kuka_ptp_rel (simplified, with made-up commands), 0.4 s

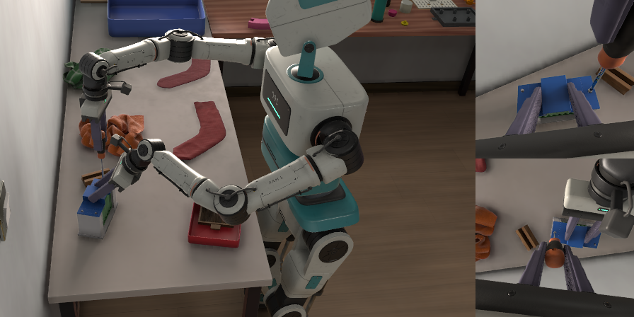R joints 96 13 -85 45 -90 98 -123, 618 -153 254, 0 0 -100, 43 90 0, 31. L joints 65 3 -75 69 -145 60 42, 647 -91 119, 60 -29 -75, -43 -90 0, 48. Torso joints 391. Base. Camera 732 1296 1403, -27 -72 -64, -95 30 7

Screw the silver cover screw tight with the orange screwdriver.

R: PTP_REL {A1 -0.53, A2 0.00, A3 -0.13, A4 0.23, A5 -0.25, A6 -0.57, A7 26.79}
R: GRIP(20.7)
L: PTP_REL {A1 0.01, A2 -0.07, A3 0.00, A4 -0.18, A5 0.06, A6 -0.07, A7 -0.08}
L: GRIP(41.5)
